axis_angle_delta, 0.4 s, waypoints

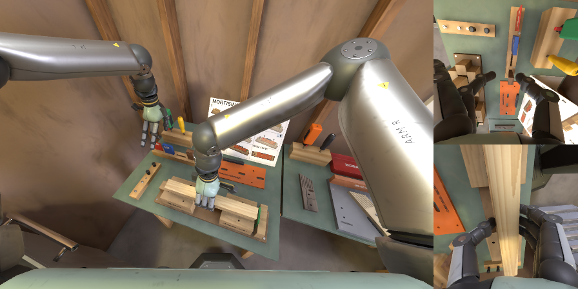R 358 32 985, -6 1 -100, -95 29 6, 33, tips 0 -25 144, 23 26 146, 0 25 146, -23 25 147. L 614 251 1081, 1 0 -100, 95 -30 1, 35, tips 0 27 145, 23 -102 130, 0 -25 147, -23 -103 129. Base. Camera 136 2 1522, 68 1 -74, 1 -100 0

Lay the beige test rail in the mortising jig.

right position: 0.6 -0.2 -0.7; rotation: 0.28 0.96 -0.02 8.6; gripper: 1.8; thumb: 0.0 2.6 -1.1; index: 0.0 -1.5 -0.4; middle: 0.0 -1.5 -0.4; ring: 0.0 -1.5 -0.4
left position: 0.0 0.0 0.0; rotation: -0.71 0.66 -0.23 0.7; gripper: 3.4; thumb: 0.0 0.0 0.0; index: 0.0 -0.1 -0.1; middle: 0.0 0.0 0.0; ring: 0.0 0.0 0.0
base: 0.1 0.0 0.0
